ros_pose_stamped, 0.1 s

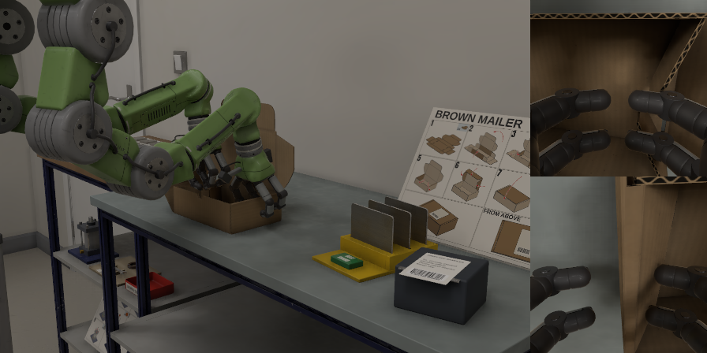R 531 -91 40, 27 6 -96, -1 100 5, 46, tips 19 -28 131, 18 34 132, -18 29 131, -18 -27 130. L 515 92 56, 1 -20 -98, 0 98 -20, 12, tips 18 14 131, 18 -14 130, -18 -14 130, -18 13 130. Base. Camera -387 -1193 462, 63 74 -23, 76 -64 -1
right_pose: {position: {x: 0.5307, y: -0.0911, z: 0.0403}, orientation: {x: -0.003, y: 0.990, z: 0.028, w: 0.137}}
right_gripper: {position: 0.0461}
right_thumb: {thumb_x: 0.0188, thumb_y: -0.0277, thumb_z: 0.1309}
right_index: {index_x: 0.0184, index_y: 0.0344, index_z: 0.1318}
right_middle: {middle_x: -0.0184, middle_y: 0.0293, middle_z: 0.1307}
right_ring: {ring_x: -0.0184, ring_y: -0.0274, ring_z: 0.1303}
left_pose: {position: {x: 0.5146, y: 0.0921, z: 0.0564}, orientation: {x: -0.002, y: 0.995, z: -0.100, w: 0.006}}
left_gripper: {position: 0.0121}
left_thumb: {thumb_x: 0.0183, thumb_y: 0.0143, thumb_z: 0.1308}
left_index: {index_x: 0.0184, index_y: -0.0138, index_z: 0.1303}
left_middle: {middle_x: -0.0184, middle_y: -0.0138, middle_z: 0.1303}
left_ring: {ring_x: -0.0184, ring_y: 0.0132, ring_z: 0.1305}
base: {forward: 0.0000, left: 0.0000, turn_left: 0.000}

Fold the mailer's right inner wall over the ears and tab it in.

right_pose: {position: {x: 0.5333, y: -0.0955, z: 0.0377}, orientation: {x: -0.006, y: 0.977, z: 0.020, w: 0.214}}
right_gripper: {position: 0.0356}
right_thumb: {thumb_x: 0.0188, thumb_y: -0.0249, thumb_z: 0.1289}
right_index: {index_x: 0.0184, index_y: 0.0260, index_z: 0.1298}
right_middle: {middle_x: -0.0184, middle_y: 0.0238, middle_z: 0.1287}
right_ring: {ring_x: -0.0184, ring_y: -0.0225, ring_z: 0.1284}
left_pose: {position: {x: 0.5137, y: 0.0928, z: 0.0474}, orientation: {x: -0.003, y: 0.994, z: -0.105, w: 0.001}}
left_gripper: {position: 0.0149}
left_thumb: {thumb_x: 0.0183, thumb_y: 0.0174, thumb_z: 0.1331}
left_ring: {ring_x: -0.0184, ring_y: 0.0200, ring_z: 0.1344}
base: {forward: 0.0002, left: -0.0001, turn_left: 0.000}
